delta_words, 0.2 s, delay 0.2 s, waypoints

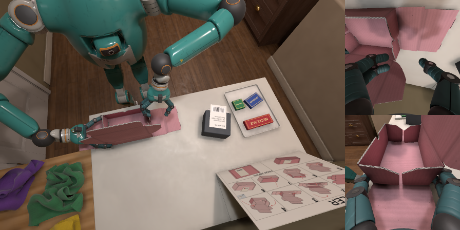R -314 716 189, 86 46 24, 27 0 -96, 126, tips 0 -80 143, 12 73 145, -12 71 146. L -70 630 245, -15 90 -40, 97 21 12, 61, tips 0 44 143, 12 -34 134, -12 -34 134. Base. Camera 751, 0 93 36, 100 0 0

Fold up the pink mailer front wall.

R left 1 down 6 near 8 tipaway 1 close 6t500520507i500489503m500488503 L right 18 up 4 away 14 tipaway 17 ccw 2 close 11t500491488i500502496m500502497 B500500500
